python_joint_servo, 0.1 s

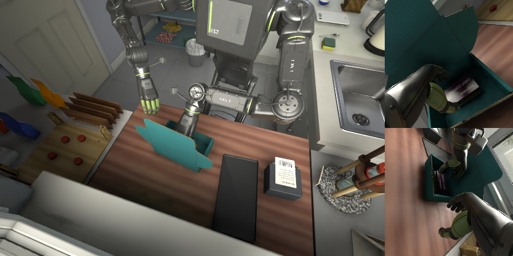R joints 59 68 -82 124 57 -42 3, 405 -196 132, 15 -9 -98, 53 85 1, 58, tips 15 10 125, 21 83 125, 4 83 125, -12 84 122, -28 86 110. L joints 65 20 -93 104 27 -83 89, 465 6 98, 1 0 -100, -100 1 -1, 71, tips 15 -4 124, 21 -90 126, 4 -90 126, -13 -90 122, -28 -91 108. Torso joints 458. Base. Camera 782 245 770, -48 -29 -83, -50 86 -1
right.servo_j([1.030, 1.182, -1.427, 2.166, 0.991, -0.739, 0.045])
right.gripper.move(0.058)
right.move_thumb(0.015, 0.010, 0.125)
right.move_index(0.021, 0.083, 0.125)
right.move_middle(0.004, 0.083, 0.125)
right.move_ring(-0.012, 0.084, 0.122)
right.move_little(-0.028, 0.086, 0.110)
left.servo_j([1.140, 0.355, -1.621, 1.817, 0.472, -1.451, 1.556])
left.gripper.move(0.071)
left.move_thumb(0.015, -0.004, 0.124)
left.move_index(0.021, -0.090, 0.126)
left.move_middle(0.004, -0.090, 0.126)
left.move_ring(-0.013, -0.090, 0.122)
left.move_little(-0.028, -0.091, 0.108)
torso.move(0.458)
base.move(0.000, 0.000, 0.000)

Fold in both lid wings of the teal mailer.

right.servo_j([1.030, 1.182, -1.427, 2.166, 0.990, -0.739, 0.045])
right.move_thumb(0.016, 0.011, 0.125)
right.move_index(0.021, 0.083, 0.126)
right.move_little(-0.027, 0.085, 0.109)
left.servo_j([1.194, 0.428, -1.633, 1.908, 0.501, -1.418, 1.447])
left.move_index(0.021, -0.089, 0.126)
